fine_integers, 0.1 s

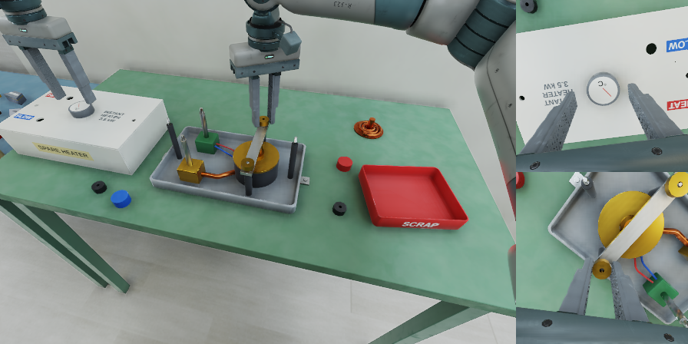R 622 -92 931, 0 0 -100, -19 98 0, 26. L 745 353 956, 0 0 -100, 36 93 0, 75. Camera 135 -10 1279, 67 -10 -73, -14 -99 0
62237,-9159,93117,2955,-31246,-21,2629,74516,35306,95594,-5730,-30879,27,7526

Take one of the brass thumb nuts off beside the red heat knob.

62326,-9175,93277,12155,-28964,15,0,74547,35291,95573,-5733,-30878,1,7526
